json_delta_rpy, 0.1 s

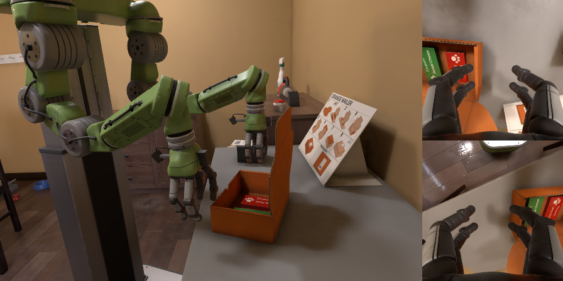R 454 -210 934, 11 10 -99, 5 99 10, 60, tips 19 -38 147, 18 38 146, -18 38 146, -18 -38 147. L 497 162 925, 1 0 -100, -5 100 -1, 68, tips 18 42 147, 18 -42 147, -18 -42 147, -18 42 147. Base. Camera 722 -707 1255, -40 87 -29, 92 39 -7

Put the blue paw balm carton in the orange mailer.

{"right": {"position": {"x": 0.6, "y": -0.2, "z": -0.3}, "grip": 0.47}, "left": {"position": {"x": -7.9, "y": 25.9, "z": -0.6}, "rotation": {"roll": 0.1, "pitch": 0.1, "yaw": 0.6}}}
